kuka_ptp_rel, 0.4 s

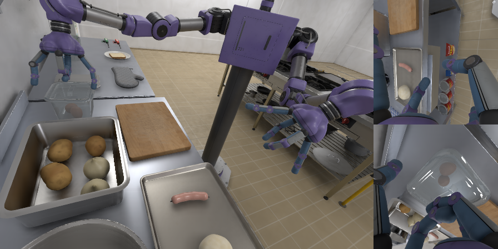R joints 72 41 25 64 -112 -119, 709 -712 149, 29 12 -95, -50 86 -4, 175, tips 0 -101 179, -14 0 153, 0 94 179, 25 0 113. L joints 46 -2 75 94 -143 63, 709 82 150, 7 -60 -79, -97 13 -19, 45, tips 0 32 179, 143 0 160, 0 -32 179, -146 0 158. Camera 1248 -158 510, -81 -8 -58, -23 96 18

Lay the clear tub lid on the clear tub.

R: PTP_REL {A1 -2.68, A2 -0.07, A3 12.79, A4 4.89, A5 -14.37, A6 13.53}
R: GRIP(177.4)
L: GRIP(44.4)
